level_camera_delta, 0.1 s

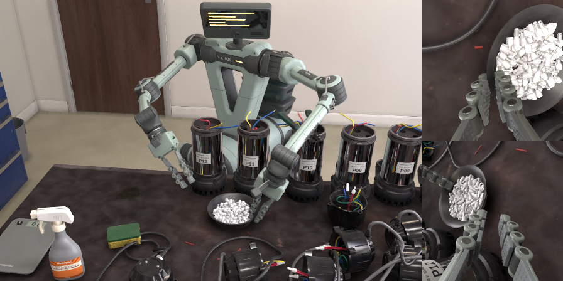R -94 800 1188, 52 70 -49, -79 62 4, 20. L 123 861 1082, -28 95 16, -83 -32 46, 8. Camera 903, -1 48 88, 100 2 0

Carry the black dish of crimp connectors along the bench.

R515519482501505502500 L483502505499498499498
